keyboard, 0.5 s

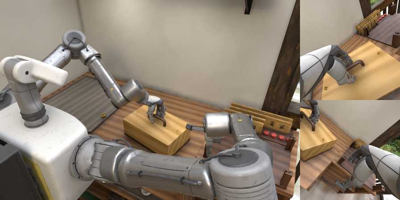R 229 690 667, 0 100 0, 41 0 91, 70, tips 12 8 134, 25 94 136, 6 94 135, -11 94 131. L 23 729 896, 9 99 -6, -68 1 -73, 43, tips 14 -21 134, 25 -81 135, 7 -81 135, -11 -81 131. Base. Camera 866, -1 57 82, 100 2 0

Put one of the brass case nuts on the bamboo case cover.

L> a32 r60 w17 q3 j1
